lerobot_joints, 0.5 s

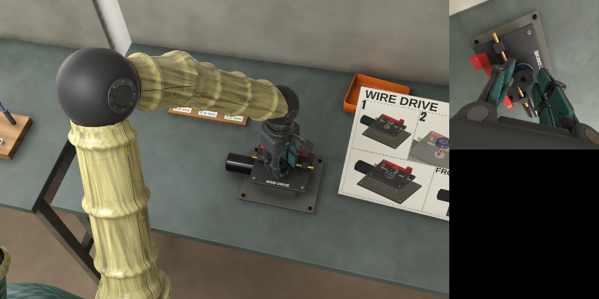R joints 155 1 -43 122 24 -41 -90, 501 -542 966, 0 0 -100, -53 85 0, 41. Torso joints 529. Base. Camera -187 -439 2084, 56 2 -83, -10 -99 -10
{"j1.pos": 155.1, "j2.pos": 1.0, "j3.pos": -42.6, "j4.pos": 121.9, "j5.pos": 24.0, "j6.pos": -41.2, "j7.pos": -90.5, "grip.pos": 36, "t1.pos": 528.5, "forward.pos": 0.0, "left.pos": 0.0, "turn_left.pos": 0.0}

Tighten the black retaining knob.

{"j1.pos": 163.4, "j2.pos": 11.2, "j3.pos": -35.1, "j4.pos": 121.9, "j5.pos": 0.9, "j6.pos": -38.1, "j7.pos": -126.9, "grip.pos": 36, "t1.pos": 529.1, "forward.pos": 0.0, "left.pos": 0.0, "turn_left.pos": 0.0}
